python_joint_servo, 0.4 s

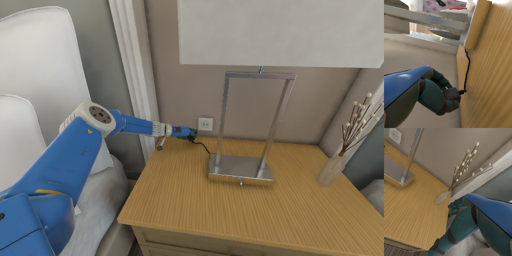R joints 23 93 -1 121 82 -76 39, 499 -353 198, 0 0 -100, 100 0 0, 96, tips 15 -12 123, 21 106 124, 4 106 125. L joints 84 57 -124 57 51 43 22, 763 293 25, 67 -19 -72, -21 88 -43, 29, tips 15 -24 124, 21 -69 125, 4 -69 124. Torso joints 448. Base. Head 22 31. Camera 137 33 501, 79 32 -52, 37 -93 0
right.servo_j([0.398, 1.623, -0.019, 2.111, 1.423, -1.330, 0.677])
right.gripper.move(0.096)
right.move_thumb(0.015, -0.012, 0.123)
right.move_index(0.021, 0.106, 0.124)
right.move_middle(0.004, 0.106, 0.125)
left.servo_j([1.474, 1.001, -2.167, 1.002, 0.893, 0.757, 0.378])
left.gripper.move(0.029)
left.move_thumb(0.015, -0.024, 0.124)
left.move_index(0.021, -0.069, 0.125)
left.move_middle(0.004, -0.069, 0.124)
torso.move(0.448)
base.move(0.000, 0.000, 0.000)
head.move(0.381, 0.549)

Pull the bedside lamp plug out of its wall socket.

right.servo_j([0.407, 1.625, -0.021, 2.109, 1.428, -1.335, 0.676])
left.servo_j([1.437, 0.989, -2.153, 0.938, 0.855, 0.832, 0.465])
left.gripper.move(0.015)
left.move_thumb(0.020, -0.064, 0.107)
left.move_index(0.021, -0.043, 0.115)
left.move_middle(0.004, -0.057, 0.120)
torso.move(0.445)
